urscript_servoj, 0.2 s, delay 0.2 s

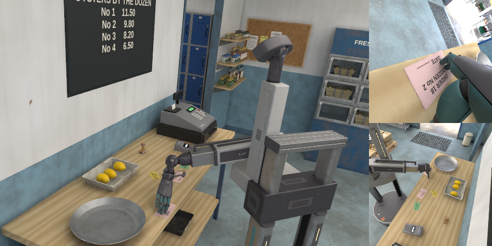R joints -79 80 104 -147 67 83, 85 624 899, 16 18 -97, -94 32 -9, 93, tips 15 -37 105, 21 130 99, 3 132 103, -13 132 99, -32 124 77. Torso joints 711. Camera -1243 1150 1895, 85 -39 -35, -38 -92 9
servoj([-1.3714, 1.3935, 0.104, -2.5678, 1.1697, 1.4495])
rq_move(0)
set_thumb([0.015, -0.037, 0.105])
set_index([0.021, 0.130, 0.099])
set_middle([0.003, 0.132, 0.103])
set_ring([-0.013, 0.132, 0.099])
set_little([-0.032, 0.124, 0.077])
set_torso([0.711])

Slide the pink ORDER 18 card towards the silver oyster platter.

servoj([-1.3652, 1.4128, 0.102, -2.5841, 1.1902, 1.4566])
set_thumb([0.015, -0.038, 0.105])
set_index([0.022, 0.130, 0.099])
set_middle([0.005, 0.131, 0.104])
